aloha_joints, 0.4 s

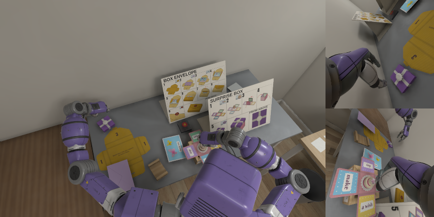R joints 101 46 -65 117 83 -67 -26, 480 -54 120, 29 -3 -96, 3 100 -2, 0, tips 30 55 85, 17 54 126, 6 44 83, -11 41 80. L joints 86 66 -26 58 91 -80 -79, 564 542 132, 29 21 -93, -59 80 0, 31, tips 15 -15 124, 15 -79 125, 6 -44 74, -10 -40 66. Torso joints 386. Base. Camera 15 102 1080, 56 9 -83, 16 -99 0
[1.499, 1.143, -0.455, 1.005, 1.580, -1.390, -1.377, 0.33, 0.015, -0.015, 0.124, 0.015, -0.079, 0.125, 0.006, -0.044, 0.074, -0.010, -0.040, 0.066, 1.766, 0.804, -1.127, 2.050, 1.447, -1.167, -0.459, 0.00, 0.030, 0.055, 0.085, 0.017, 0.054, 0.126, 0.006, 0.044, 0.083, -0.011, 0.041, 0.080, 0.386, 0.000, 0.000, 0.000]

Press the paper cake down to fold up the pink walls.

[1.499, 1.143, -0.455, 1.005, 1.580, -1.390, -1.377, 0.33, 0.015, -0.015, 0.125, 0.015, -0.079, 0.125, 0.006, -0.044, 0.074, -0.010, -0.040, 0.066, 1.762, 0.804, -1.129, 2.050, 1.443, -1.164, -0.460, 0.00, 0.022, 0.044, 0.081, 0.017, 0.049, 0.125, 0.006, 0.043, 0.075, -0.010, 0.039, 0.067, 0.386, 0.000, 0.000, 0.000]
